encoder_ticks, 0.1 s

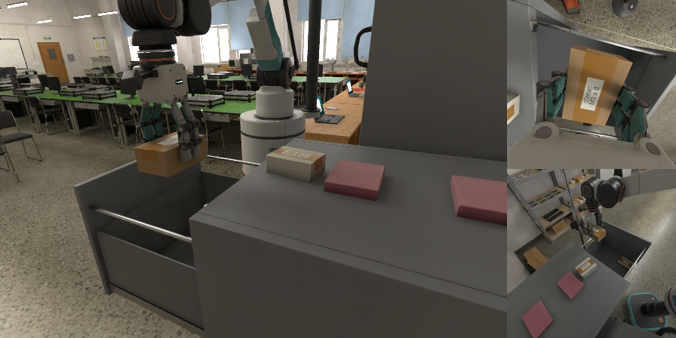R joints 37 44 109 1 91 8, 632 -450 389, 0 2 -100, -70 -71 -1, 79. Torso joints 455. Camera 1213 -449 569, -89 26 -38, 29 96 -3
2469,2546,3292,2056,3080,2136,79,455

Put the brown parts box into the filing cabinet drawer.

2499,2560,3353,2052,3082,2107,76,455
